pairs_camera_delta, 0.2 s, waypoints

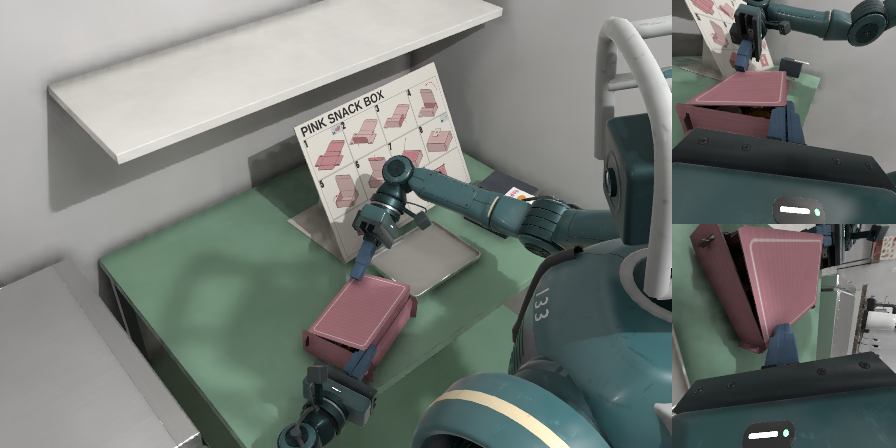R 40 92 1202, -41 90 -16, -29 -30 -91, 0. L 54 214 1076, 50 -56 65, 86 35 -36, 0. Base. Camera 1727, 0 -77 -64

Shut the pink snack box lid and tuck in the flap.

R: position x=+0 y=+0 z=+1 grip=+1 | L: position x=+0 y=+3 z=+2 rotation rx=-0.2 ry=-0.3 rz=+0.3 grip=-1 | base forward=+0 left=+0 turn_left=+0.0
